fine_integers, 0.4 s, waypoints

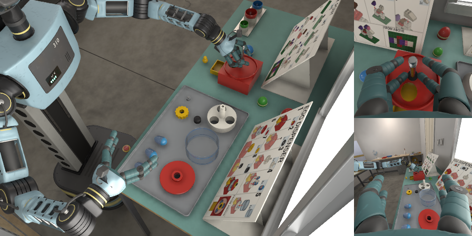R 532 -243 330, 21 98 -7, 97 -21 -13, 112, tips 19 -66 131, 19 66 131, -19 66 131, -19 -66 131. L 713 358 118, 74 4 -67, 5 -100 0, 35, tips 19 26 131, 19 -26 131, -19 -18 130, -19 17 130. Base. Camera 822 -546 1061, -24 50 -83, 94 34 -7
53209,-24310,33039,-14673,-10422,-12337,11170,1858,-6584,13116,1857,6568,13122,-1857,6568,13122,-1857,-6568,13122,71334,35801,11758,-28463,-746,-12662,3529,1857,2580,13124,1857,-2569,13138,-1857,-1800,13046,-1857,1716,13011,0,0,0

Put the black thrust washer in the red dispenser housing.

53184,-24328,33048,-14670,-10420,-12337,11170,1858,-6583,13117,1857,6567,13123,-1857,6567,13123,-1857,-6567,13123,71274,35780,9869,-28453,-728,-12684,3517,1857,2578,13127,1857,-2572,13102,-1857,-1415,12916,-1857,1365,12899,-1,-9,1
